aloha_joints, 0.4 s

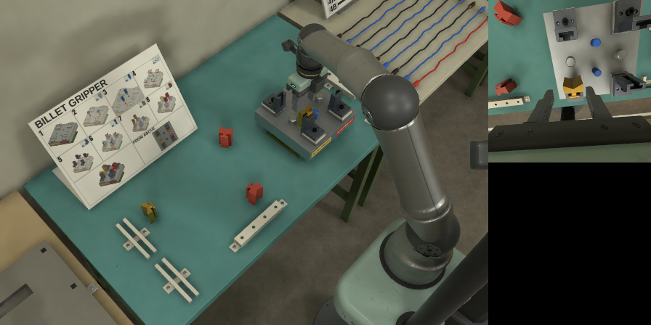R joints -26 25 -49 103 21 62 -28, 512 -104 213, 0 0 -100, -4 -100 0, 52. Torso joints 539. Base. Camera -17 663 1251, 40 -40 -82, -71 -71 0
[-0.456, 0.434, -0.862, 1.794, 0.373, 1.081, -0.493, 0.47, 0.539, 0.000, 0.000, 0.000]

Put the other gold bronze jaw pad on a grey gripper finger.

[-0.639, 0.415, -0.944, 1.650, 0.404, 1.270, -0.032, 0.47, 0.538, 0.000, 0.000, 0.000]
